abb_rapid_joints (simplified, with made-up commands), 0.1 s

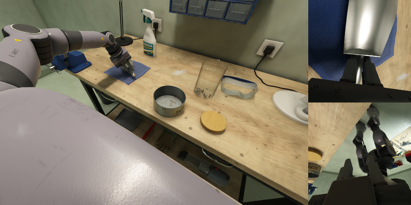R joints 120 59 -122 93 -46 90 -108, 395 -296 172, -31 38 -87, -71 -71 -5, 36. L joints 92 59 -114 55 -60 52 47, 571 509 30, 38 -18 -91, 79 -44 42, 17. Torso joints 422. Camera 124 44 444, 56 37 -74, 55 -83 0
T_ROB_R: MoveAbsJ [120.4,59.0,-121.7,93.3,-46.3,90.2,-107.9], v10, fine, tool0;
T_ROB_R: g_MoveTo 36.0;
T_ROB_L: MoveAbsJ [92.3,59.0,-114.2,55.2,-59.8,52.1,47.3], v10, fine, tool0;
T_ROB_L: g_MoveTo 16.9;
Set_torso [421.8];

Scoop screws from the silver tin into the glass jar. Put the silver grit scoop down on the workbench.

T_ROB_L: MoveAbsJ [92.2,59.2,-114.1,55.2,-59.6,52.1,46.9], v10, fine, tool0;
T_ROB_L: g_MoveTo 35.9;
